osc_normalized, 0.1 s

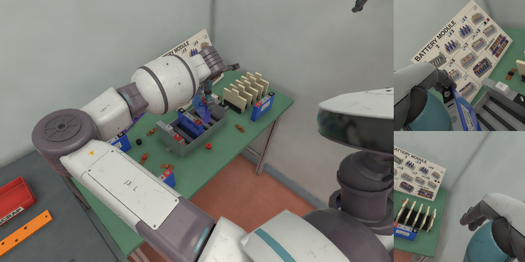R 477 -545 545, 0 0 -100, 100 0 0, 119, tips 21 -13 152, 30 130 154, 6 130 155. L 738 -39 239, 0 0 -100, -99 11 0, 119, tips 21 25 145, 31 -139 148, 6 -138 150. Base. Camera 101 331 850, 58 -32 -75, -50 -87 -2

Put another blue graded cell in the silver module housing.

[0.000, 0.000, 0.000, 0.000, 0.000, 0.000, -1.00, 0.000, 0.000, 0.000, 0.000, 0.000, 0.000, 0.000, 0.000, 0.000, 0.061, -0.043, -0.032, 0.008, 0.002, 0.111, -1.00, 0.000, 0.000, 0.000, 0.000, 0.000, 0.000, 0.000, 0.000, 0.000, 0.000, 0.000, 0.000]
